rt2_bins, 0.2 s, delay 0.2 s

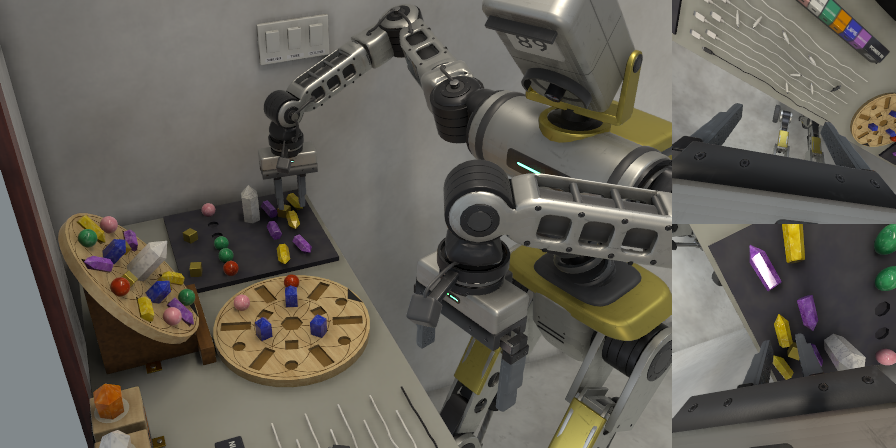R 206 -534 868, 0 1 -100, 91 -41 0, 33. L 470 210 1130, 0 0 -100, 0 -100 0, 110. Base. Camera 931 624 1728, -49 -67 -56, -80 60 -3

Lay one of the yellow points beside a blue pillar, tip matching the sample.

0 128 128 128 128 128 128 179 128 128 128 128 128 128 0 128 128 128
